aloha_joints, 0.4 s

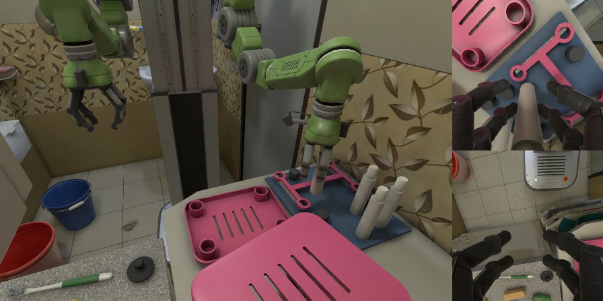R joints 1 -62 91 88 106 164 14, 333 -203 233, 0 0 -100, 0 100 0, 39, tips 18 -28 147, 18 27 146, -18 27 146, -18 -27 146. L joints 14 -8 49 69 126 140 78, 484 297 128, 1 1 -100, -83 56 0, 46, tips 18 31 146, 18 -31 146, -18 -19 150, -18 19 150. Torso joints 834. Base. Camera 901 2 487, -82 15 -55, 18 98 -1
[0.237, -0.148, 0.863, 1.199, 2.190, 2.447, 1.361, 0.36, 0.018, 0.031, 0.146, 0.018, -0.031, 0.146, -0.018, -0.019, 0.150, -0.018, 0.019, 0.150, 0.021, -1.078, 1.596, 1.541, 1.844, 2.863, 0.252, 0.31, 0.018, -0.028, 0.147, 0.018, 0.027, 0.146, -0.018, 0.027, 0.146, -0.018, -0.027, 0.146, 0.834, 0.000, 0.000, 0.000]

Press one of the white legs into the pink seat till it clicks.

[0.002, -0.315, 1.044, 1.260, 2.038, 2.642, 1.283, 0.37, 0.018, 0.030, 0.146, 0.018, -0.031, 0.146, -0.018, -0.002, 0.145, -0.018, 0.002, 0.145, 0.022, -1.074, 1.595, 1.539, 1.845, 2.863, 0.252, 0.32, 0.018, -0.028, 0.147, 0.018, 0.028, 0.146, -0.018, 0.028, 0.146, -0.018, -0.028, 0.146, 0.834, 0.000, 0.000, 0.000]
